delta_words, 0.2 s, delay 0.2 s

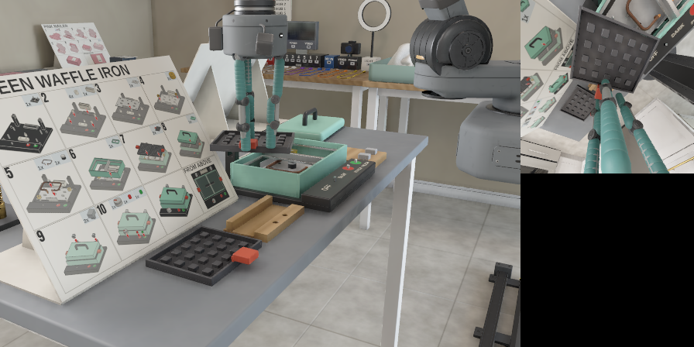R -7 211 841, 1 100 -1, 61 0 79, 35. Base. Camera 355, 0 31 95, 100 0 0

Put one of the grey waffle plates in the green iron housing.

R right 19 down 2 away 71 tipaway 1 cw 17 close 13 B500500500
